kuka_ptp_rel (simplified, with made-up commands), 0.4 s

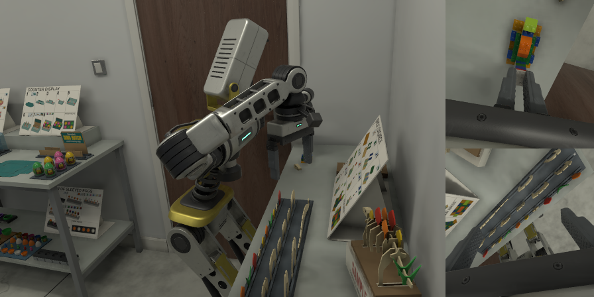R joints 136 58 -99 109 -57 110 -101, 340 -259 298, 0 0 -100, -41 -91 0, 110. L joints 89 123 -85 124 93 -93 101, 193 497 85, 0 0 -100, -99 -17 0, 12. Torso joints 320. Base. Camera 567 -1038 651, -44 83 -34, 90 43 -10

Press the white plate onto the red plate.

L: PTP_REL {A1 1.46, A2 0.00, A3 -1.39, A4 0.07, A5 -0.75, A6 -0.30, A7 0.02}
L: GRIP(0.0)
